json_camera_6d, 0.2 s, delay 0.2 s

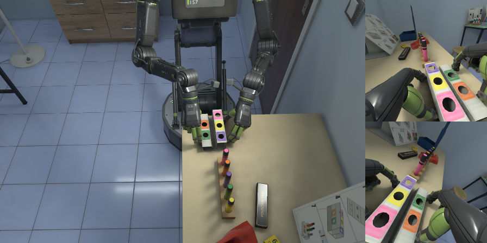R 63 35 1121, 17 58 79, -2 81 -59, 84, tips 13 -2 124, 22 96 125, 6 96 125, -10 41 66, -21 39 59. L 180 37 1132, -48 60 64, -12 -76 63, 84, tips 14 2 125, 22 -97 126, 6 -96 126, -10 -40 66, -21 -39 59. Base. Camera 967, -3 -58 -81
{"right": {"position": [0.063, 0.035, 1.121], "rotation": [0.985, -0.081, -0.151, -0.024, 0.807, -0.590], "gripper": 0.084, "thumb": [0.013, -0.002, 0.124], "index": [0.022, 0.096, 0.125], "middle": [0.006, 0.096, 0.125], "ring": [-0.010, 0.041, 0.066], "little": [-0.021, 0.039, 0.059]}, "left": {"position": [0.180, 0.037, 1.132], "rotation": [-0.867, -0.232, -0.440, -0.118, -0.764, 0.635], "gripper": 0.084, "thumb": [0.014, 0.002, 0.125], "index": [0.022, -0.097, 0.126], "middle": [0.006, -0.096, 0.126], "ring": [-0.010, -0.040, 0.066], "little": [-0.021, -0.039, 0.059]}, "base": [0.000, 0.000, 0.000]}

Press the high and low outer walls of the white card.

{"right": {"position": [0.074, 0.034, 1.121], "rotation": [0.985, -0.087, -0.151, -0.019, 0.808, -0.589], "gripper": 0.084, "thumb": [0.016, -0.002, 0.125], "index": [0.024, 0.096, 0.125], "middle": [0.006, 0.096, 0.125], "ring": [-0.010, 0.041, 0.066], "little": [-0.021, 0.039, 0.059]}, "left": {"position": [0.172, 0.037, 1.133], "rotation": [-0.866, -0.236, -0.440, -0.114, -0.765, 0.634], "gripper": 0.059, "thumb": [0.015, -0.009, 0.126], "index": [0.024, -0.093, 0.127], "middle": [0.006, -0.091, 0.126], "ring": [-0.010, -0.040, 0.061], "little": [-0.021, -0.039, 0.056]}, "base": [0.000, 0.000, 0.000]}
